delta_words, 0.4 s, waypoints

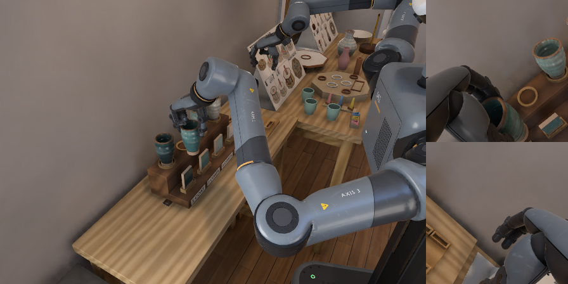R 186 505 1172, 4 99 15, -87 -4 49, 59, tips 17 9 124, 27 85 125, 6 85 125, -13 41 67. L -71 506 743, 1 100 0, 81 0 -58, 46, tips 17 -14 124, 26 -76 125, 6 -78 125, -13 -42 57. Camera 723, -1 60 80, 100 2 0

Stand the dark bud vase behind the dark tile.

R right 0 open 1t500500500i500500500m500500500r500500499 L left 28 down 5 away 72 cw 4 close 15t501482498i499509499m500510498r500500500
